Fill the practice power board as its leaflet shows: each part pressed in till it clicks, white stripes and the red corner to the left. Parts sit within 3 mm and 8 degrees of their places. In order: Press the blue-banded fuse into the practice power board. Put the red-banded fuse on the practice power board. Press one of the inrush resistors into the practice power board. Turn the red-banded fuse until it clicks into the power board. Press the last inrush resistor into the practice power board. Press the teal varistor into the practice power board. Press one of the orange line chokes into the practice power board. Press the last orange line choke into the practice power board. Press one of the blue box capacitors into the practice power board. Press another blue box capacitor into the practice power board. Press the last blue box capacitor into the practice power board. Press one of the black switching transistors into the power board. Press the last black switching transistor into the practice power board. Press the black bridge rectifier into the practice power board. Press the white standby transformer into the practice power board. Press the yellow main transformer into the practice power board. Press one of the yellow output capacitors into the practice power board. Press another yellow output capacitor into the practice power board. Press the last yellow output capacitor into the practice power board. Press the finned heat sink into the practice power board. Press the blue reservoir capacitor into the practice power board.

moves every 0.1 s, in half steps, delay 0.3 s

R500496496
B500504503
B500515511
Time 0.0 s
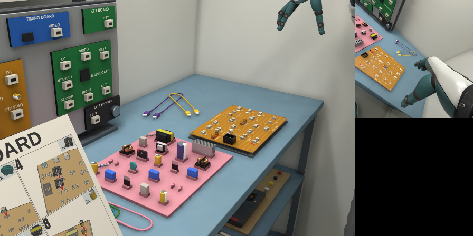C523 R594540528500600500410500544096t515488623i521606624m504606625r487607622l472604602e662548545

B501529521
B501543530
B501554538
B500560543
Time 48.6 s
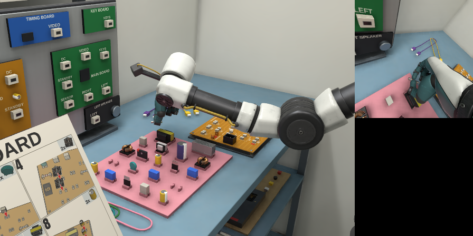C523 R494606497479598497492502600000t518535606i520551608m507543568r490541560l478540555e579583442

R561496496496462499500t500504499i500496497m500501499r500501499
R559496498496462499500m500501498r500501498
R561496496496462499500l500501499
R564496496496460499500m500500498l500501499
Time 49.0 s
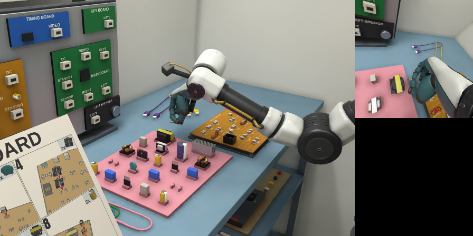C523 R507605497481598488465504593000t518535606i520551608m507544568r490541560l479540554e594592450

R564498496496460499500r500500499
R564498496496460499500
R564502496495460496500
R558508497495464496500
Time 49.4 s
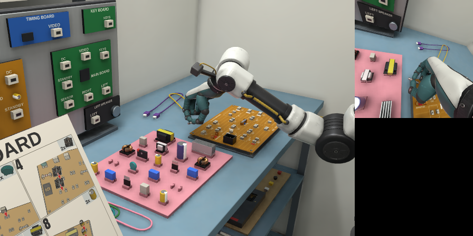C523 R520605496486597482441507580000t518535606i519551608m507544565r490542559l479541553e611594462

R539520497497476497500
R518530497497488500500
R503522497l500500499
Rt500502499i501497498m500500501l500499500
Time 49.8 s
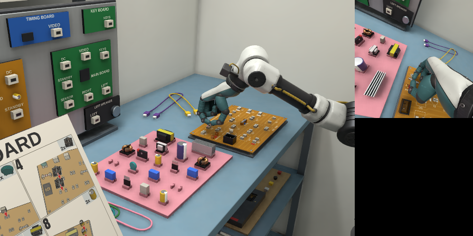C523 R533608495494597477421510561000t518535606i519551608m507544565r490542558l479541553e628589475

Rm500500502r500500501l500499501
hold
Rm500500502r500500502l501500502
R501498498499496502500
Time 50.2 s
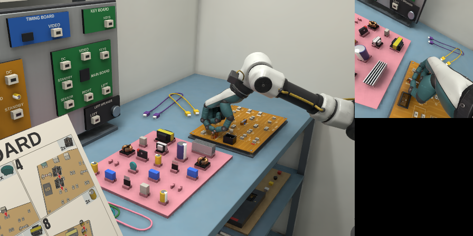C523 R533611495494597476420510559000t518535606i519551608m507544565r490542558l478541553e630589475

R501500498495488503500
R500502500493486505500
R500502500
R500502497499496502500
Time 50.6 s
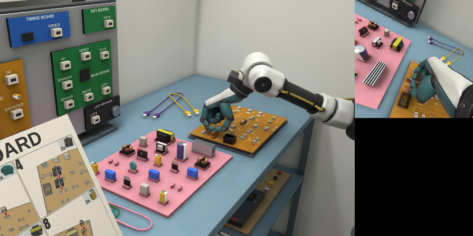C523 R533611495494596474418511556000t518535606i520551608m507544567r490542560l479541555e631588477

R500502497
hold
R501500498
hold
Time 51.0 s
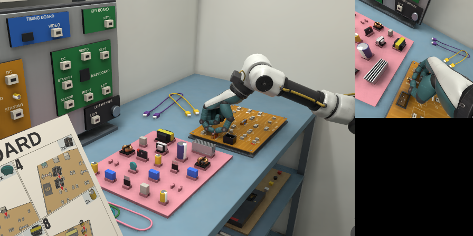C523 R533612495494596472416510553000t518535606i520551608m507544567r490542560l479541555e632587478

hold
hold
hold
hold
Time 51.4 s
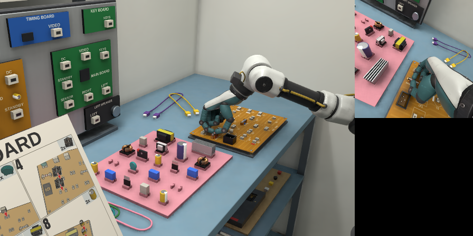C523 R533613495494596472416510553000t518535606i520551608m507544567r490542560l479541555e632587478

R500498497
hold
hold
hold
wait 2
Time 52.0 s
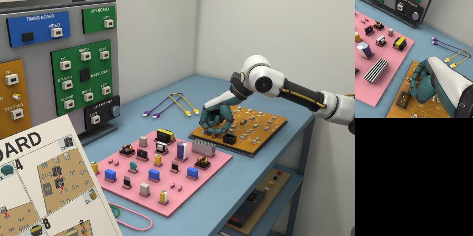C523 R533613495494596472416510553000t518535606i520551607m507544567r490542560l479541555e632587478

R501500498
R501504498
R501506498
R501508498
Rt500503499
Rt500504499i500497498
R501504498m500500499r500500499l500500499
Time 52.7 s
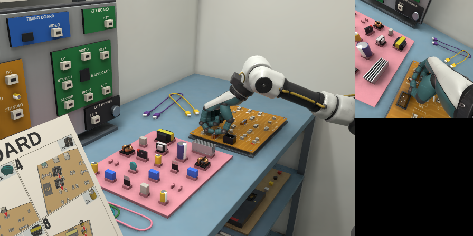C523 R532613495494596472415510553000t518535606i520551607m507544567r490542560l479541555e632587478

R501500498i500496498m500500498r499500498
Rl500500498
Rm500500498
Rr500501499
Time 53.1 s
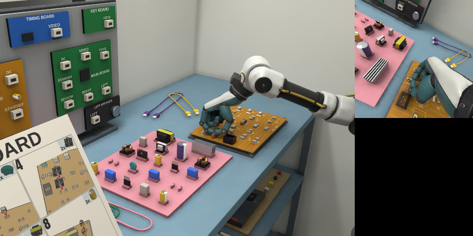C523 R532613495494596472416511552000t518535606i519551607m507544566r490542559l479541554e632587478

hold
hold
Rt500502499i500498499
Rt500500499i500499500r500499500
Rt500498500i500502500
Rt500497500i500503500
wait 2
R504500495t500497499
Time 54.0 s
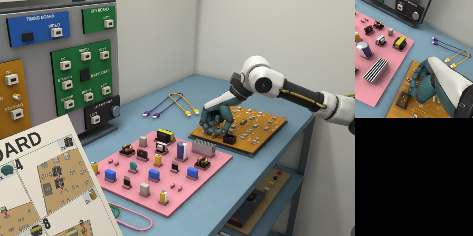C523 R532613495494596472416510552000t518534606i519551607m507544565r490542558l479541553e632587478

R504498495
R504496495
R504492495t499497499
R505488494t499497499
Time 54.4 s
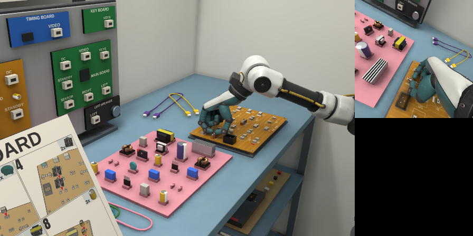C523 R532613496495596472415511552000t519533607i519553607m507544565r490542558l479541553e631587478

R504488495t499497499
R501490496t500497499
Rt500501500i499504500m500500502r500500501l500500501
Rt500505501m500499505r500500502l500498502
